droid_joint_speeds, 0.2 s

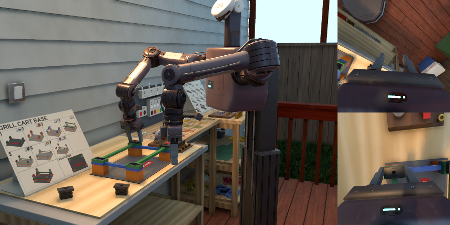R joints 105 45 -134 96 -76 8 92, 413 -354 99, -25 -25 -94, -70 71 0, 56. L joints 116 61 -123 111 -77 8 122, 439 304 195, 0 0 -100, 25 97 0, 52. Torso joints 799. Base. Camera 837 1401 564, -32 -93 -18, -94 33 0

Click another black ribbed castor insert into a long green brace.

[0.01, 0.02, 0.00, 0.02, -0.01, -0.01, 0.00, 0.35, 0.00, 0.01, 0.00, 0.01, 0.00, -0.01, 0.00, 0.52, 0.002, 0.000, 0.000, 0.00]
